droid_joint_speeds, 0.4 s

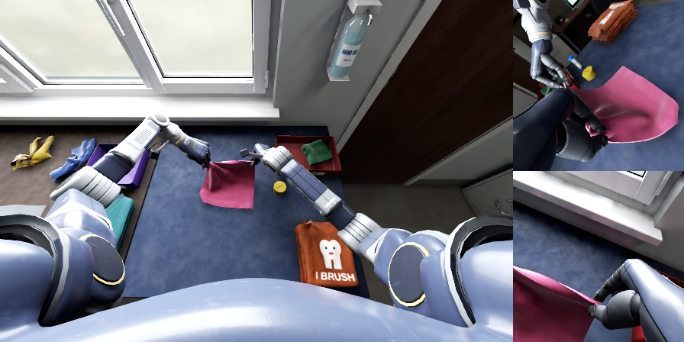R joints 23 26 -66 81 9 -52 53, 521 16 115, 0 34 -94, 100 0 0, 0, tips 14 39 125, 17 52 126, 6 45 63, -10 43 56, -22 42 51. L joints 39 58 -79 42 102 -84 -111, 507 220 116, -1 -10 -100, 28 96 -10, 0, tips 14 -39 124, 17 -52 126, 7 -45 63, -10 -43 56, -22 -42 51. Torso joints 693. Base. Head 0 60. Camera 101 1 777, 49 0 -87, 0 -100 0

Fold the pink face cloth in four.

[-0.12, 0.15, 0.07, -0.19, 0.12, 0.07, 0.00, 1.00, 0.000, 0.000, 0.000, 0.000, 0.000, 0.000, 0.000, 0.000, 0.000, 0.000, 0.000, 0.000, 0.000, 0.000, 0.000, 0.01, 0.01, -0.01, -0.04, 0.09, 0.24, 0.12, 1.00, 0.000, 0.000, 0.000, 0.000, 0.000, 0.000, 0.000, 0.000, 0.000, 0.000, 0.000, 0.000, 0.000, 0.000, 0.000, 0.000, 0.000, 0.000, 0.000, 0.00, 0.00]
